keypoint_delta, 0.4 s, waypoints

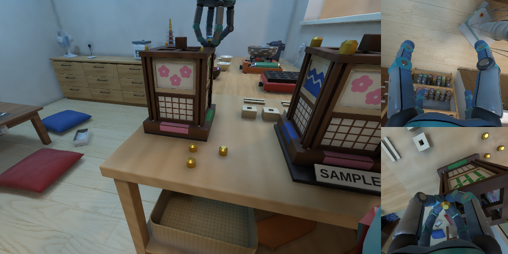R 52 30 469, -5 100 2, -99 -5 -16, 9, tips 0 -9 119, 12 0 119, 0 14 120, -11 0 120. L -479 -103 -159, 0 100 0, 76 0 65, 126, tips 0 73 123, 73 0 123, 0 -73 123, -73 0 123. Base. Head -41 30. Camera 230, 0 50 87, 100 0 0

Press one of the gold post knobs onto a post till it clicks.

R498520501494499495512500498t500527476i462500462m500460460r538500460 L500500502499500500499500500
